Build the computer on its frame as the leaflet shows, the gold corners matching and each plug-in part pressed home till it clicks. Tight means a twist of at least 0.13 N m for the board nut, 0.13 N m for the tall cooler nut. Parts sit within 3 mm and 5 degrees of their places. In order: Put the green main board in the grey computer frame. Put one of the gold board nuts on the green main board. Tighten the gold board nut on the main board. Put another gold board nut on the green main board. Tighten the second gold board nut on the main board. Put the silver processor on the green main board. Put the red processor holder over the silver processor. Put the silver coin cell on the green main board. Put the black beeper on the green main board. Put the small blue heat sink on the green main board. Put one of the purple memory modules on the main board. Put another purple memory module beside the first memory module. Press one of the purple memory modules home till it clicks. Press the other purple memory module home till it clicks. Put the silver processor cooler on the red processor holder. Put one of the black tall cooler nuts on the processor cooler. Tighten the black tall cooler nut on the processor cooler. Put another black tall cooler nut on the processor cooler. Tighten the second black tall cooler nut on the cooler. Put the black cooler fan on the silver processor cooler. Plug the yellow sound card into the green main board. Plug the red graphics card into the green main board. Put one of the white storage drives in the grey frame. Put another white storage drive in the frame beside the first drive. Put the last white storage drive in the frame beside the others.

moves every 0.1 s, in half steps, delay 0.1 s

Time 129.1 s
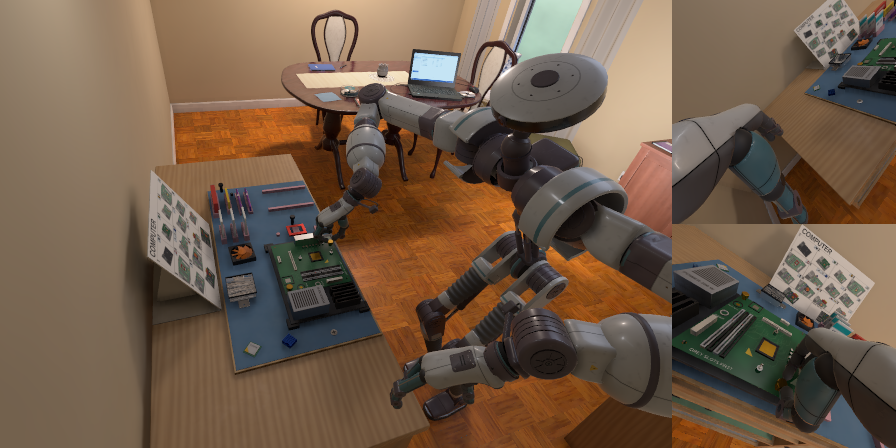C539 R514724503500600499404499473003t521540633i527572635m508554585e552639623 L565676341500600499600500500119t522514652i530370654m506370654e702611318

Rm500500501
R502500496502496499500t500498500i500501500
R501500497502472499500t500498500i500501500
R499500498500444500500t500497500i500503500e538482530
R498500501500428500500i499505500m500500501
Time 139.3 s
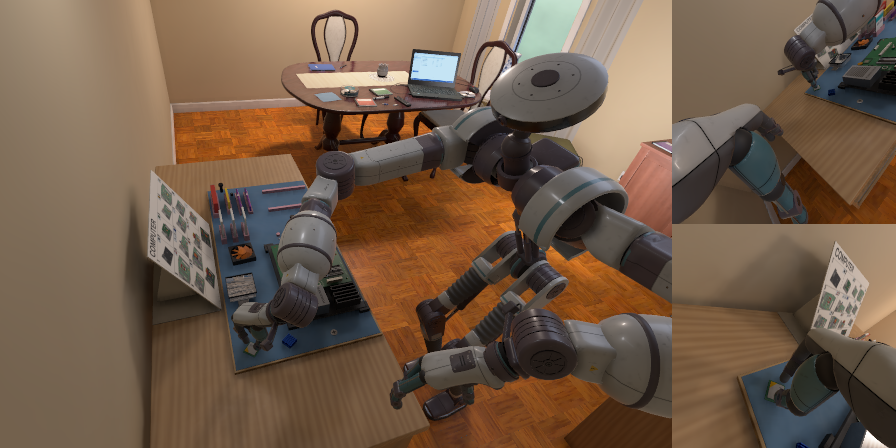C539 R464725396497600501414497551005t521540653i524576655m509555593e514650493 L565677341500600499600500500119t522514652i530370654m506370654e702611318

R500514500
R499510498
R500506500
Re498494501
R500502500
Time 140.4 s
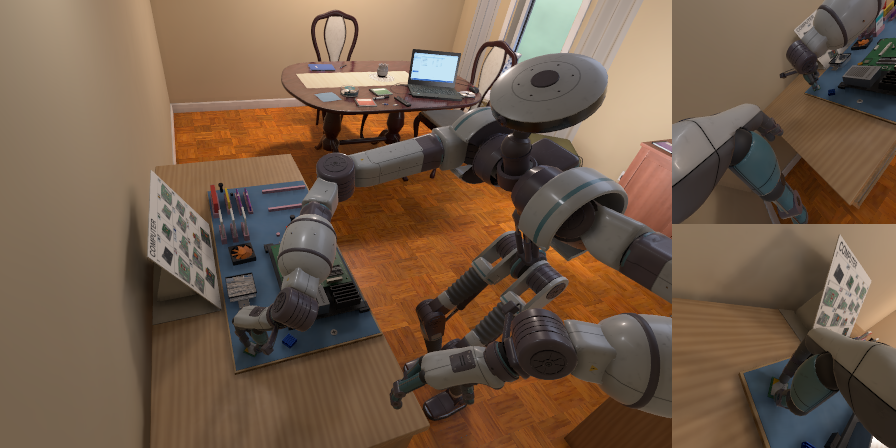C539 R463727397497600501414497551001t521543653i524573655m509555593e514650492 L565676341500600499600500500119t522514652i530370654m506370654e702611318

Rt500504500i500499499
Rt500504500
Rt500499500i500497499
Rt501508497i502487497m500500498
Rt502516494i504478493m500499496
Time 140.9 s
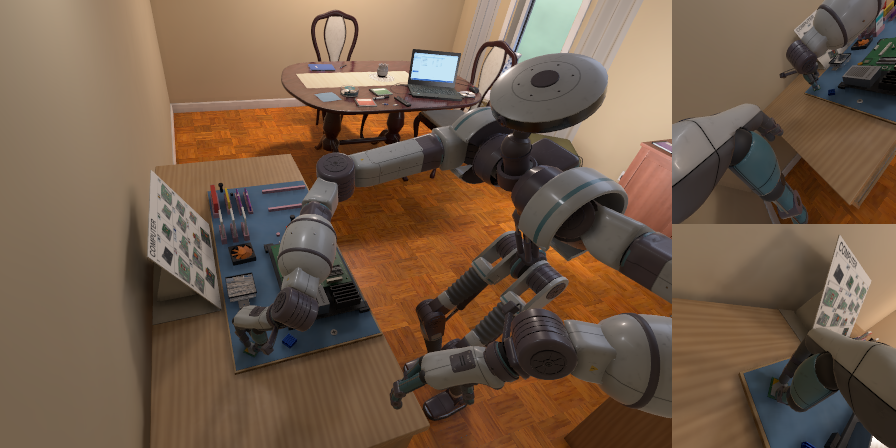C539 R463727397497600501414497551000t521545653i524572655m509555593e514650492 L565677341500600499600500500119t522514652i530370654m506370654e702611318

Rt503523492i505474490
Rm500500496
Rm500500496
Ri493479490m500500496
Rt505522492i491481491m500500496
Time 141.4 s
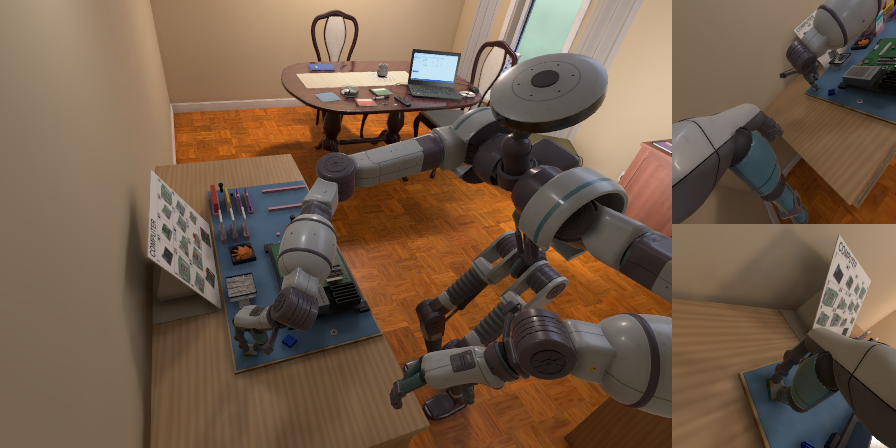C539 R463727396497600501414496551000t517546653i535567655m509554586e514650492 L565677341500600499600500500119t522514652i530370654m506370654e702611318

hold
Ri501477490m500500496
hold
R500500500m500500496
R500494500i489483492m500501497
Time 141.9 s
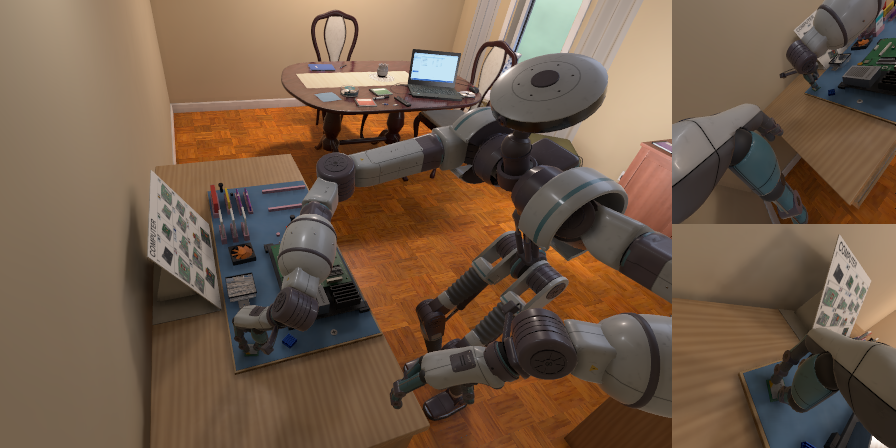C539 R463727397497600501414497551000t515548652i540564654m509554581e514650492 L565677341500600499600500500119t522514652i530370654m506370654e702611318

R502484503500496500500
R507472515500488500500t510519493i492481491m500501499
R514464533500474500500i502475489
R524460563500456500500e469460618
R535458584500440500500e469452651
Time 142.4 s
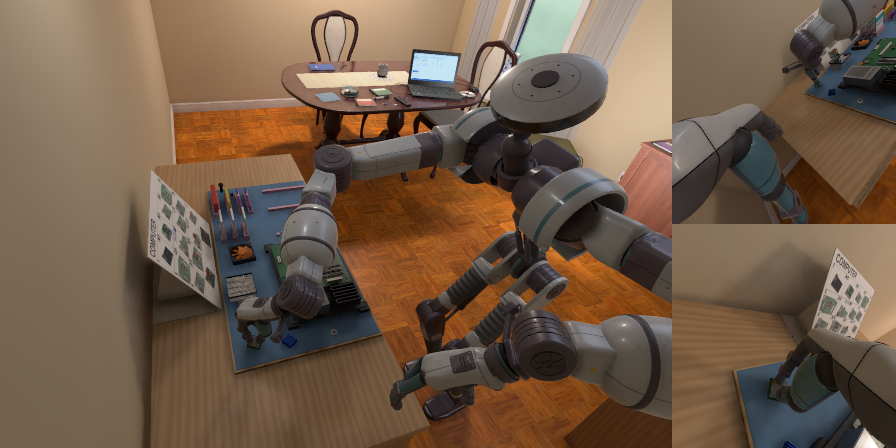C539 R466721403496600501406496535000t520554650i535557651m509555579e510645506 L565677340500600499600500500119t522514652i530370654m506370654e702611318

R540454595499434498500t504514495i493491496e478450669
R543458596499432498500e492456672
R544460593499432498500t503487506i492513505m500499514e504460669
R543466592501432497500t506490506i495509504e516466666
R544476593501432497500e528474658
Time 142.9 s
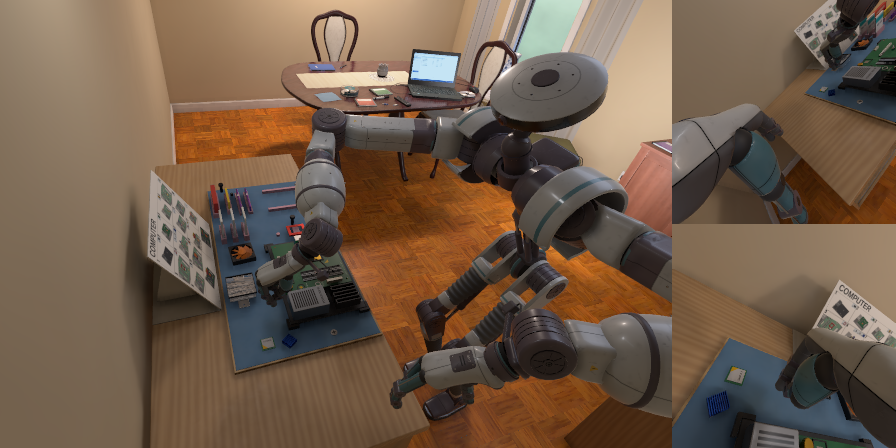C539 R477710427495600499403495476000t513557650i527559653m509554589e508634548 L565677341500600499600500500119t522514652i530370654m506370654e702611318

R541482593501432497500t510501501i500498500m500500502e539476656
R539494587501438497500i500497499m500500496e543486637
R522498552499462498500t509495502i500504501e529490581
Rt508495502i500505502m500500496e511498528
Ri501505502m500500497
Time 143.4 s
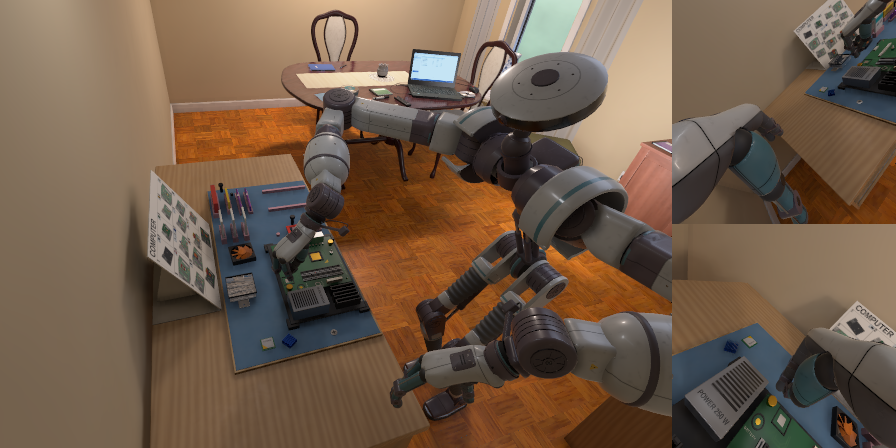C539 R484708443496600497421495440000t512557650i527558653m509554588e515630574 L565676341500600499600500500119t522514652i530370654m506370654e702611318

R498502497501500497500t507495502
Ri501505502
Rt506494502i500507502m500500501
Ri500507502m500500502
Rt505494502i500506502m500500503
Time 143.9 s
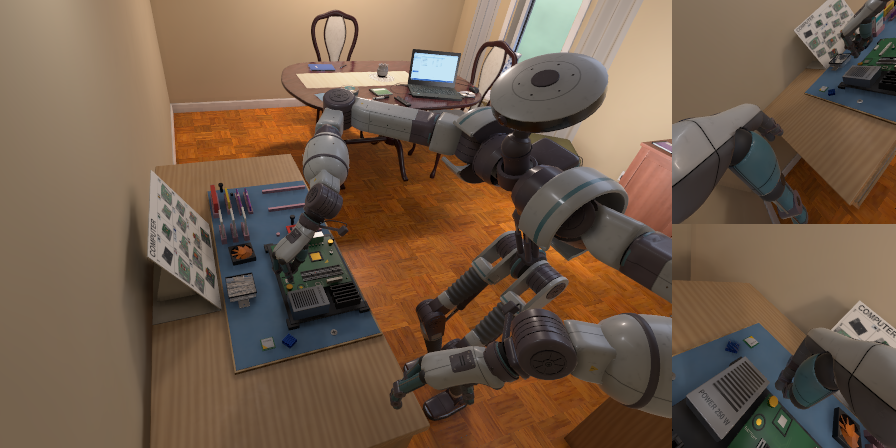C539 R484708443497600497420496440000t513556649i528558653m509554587e515630574 L565676341500600499600500500119t522514652i530370654m506370654e702611318

Ri501507502
Ri501507502m500500501
Rt504497501m500500498
Ri501505502
R498498494500502500500t504497500i502506502
R495498477500506500500t503492501i501510503m500500501
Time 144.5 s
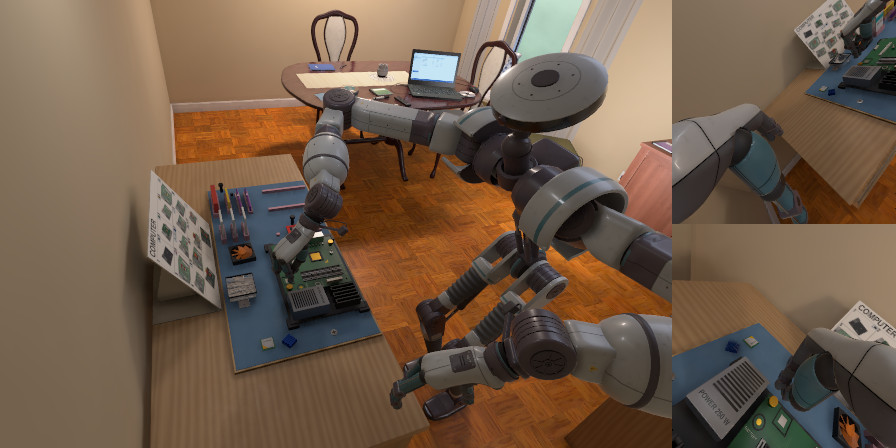C539 R484708443497600498420496440000t514553650i529561654m509554587e515630574 L565677341500600499600500500119t522514652i530370654m506370654e702611318

R487500451500514500500t502487501i500513502m500500505
R477506417500526500500t501487502i498514501m500500506e468510402
R470518391499536503500t502491502e463516365
R467532379499538503500t502497501i498505499e468526347
R469544382499538503500e479538347
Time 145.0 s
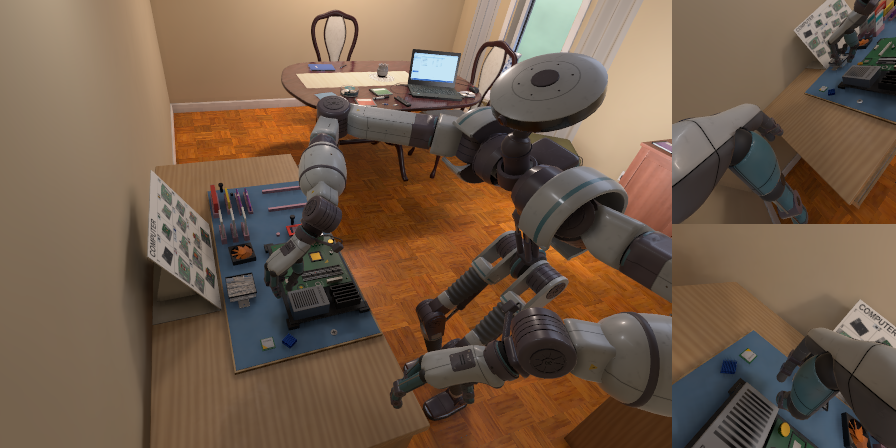C539 R479710424496600498410496457008t518538652i529578656m509554593e508634548 L565677341500600499600500500119t522514652i530370654m506370654e702612318

R472552394499534503500t501501500i498500499e490542356
R478552414500528504500t501501501i498500500
R485546443500520504500i497499500
R491528468499512503500
R496514486t501501500
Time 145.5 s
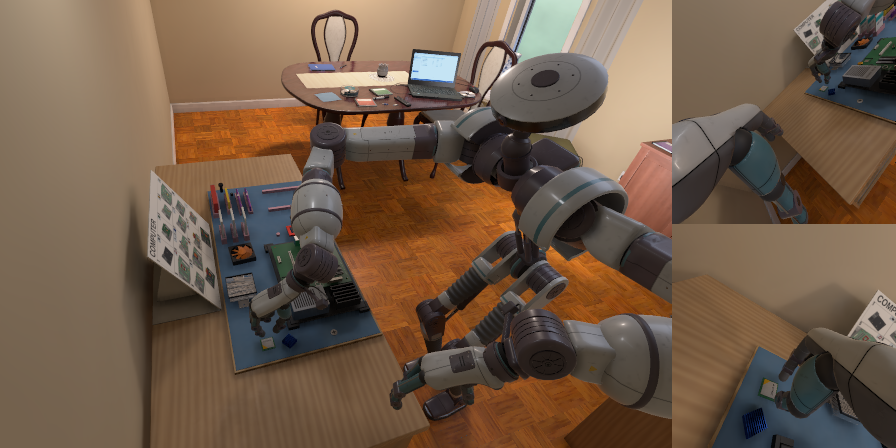C539 R473722402495600499402495480007t520539653i525578656m509554593e507643521 L565677341500600499600500500119t522514652i530370654m506370654e702611318

Rt502501500i499499499
hold
hold
R499512503500498500500
R500524504
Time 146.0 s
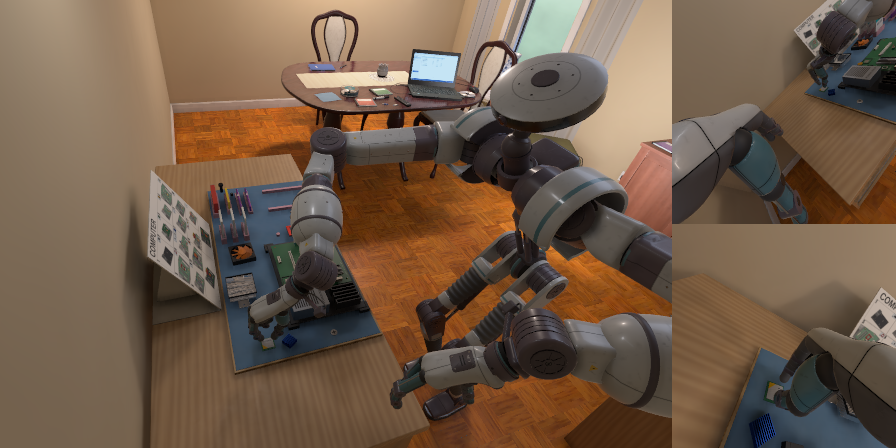C539 R473723401495600499402495481005t522540653i524576655m509554593e507644521 L565677341500600499600500500119t522514652i530370654m506370654e702611318

R500524504500498500500
R500516500
R499508498e501498497
R502508499
R500502500
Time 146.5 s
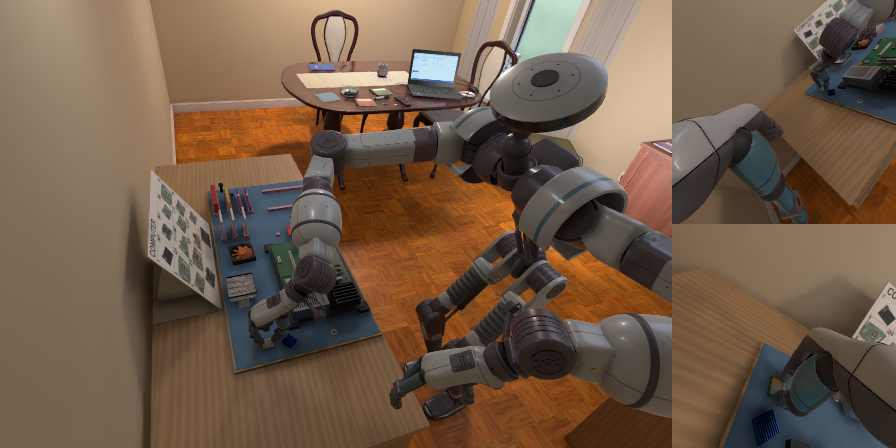C539 R473728402495600499402495480005t522540653i524576655m509554593e508645521 L565676341500600499600500500119t522514652i530370654m506370654e702611318

hold
Rt500501500
Rt501507498i501493498m500500498
Rt501513496i502488496m500499496
Rt501515495i502485495
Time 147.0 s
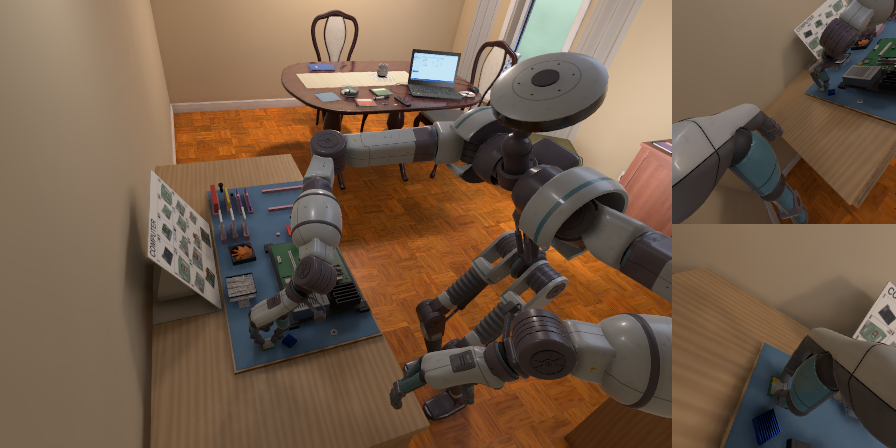C539 R473728402495600499402495480000t522544652i524573654m509554591e508645521 L565677341500600499600500500119t522514652i530370654m506370654e702611318

Rm500500496
Rt501507498i501495498m500500496
Rt500504500i500498500m500500496
Rt501505499i501497499m500500496
Rt499494503i498508504m500501507
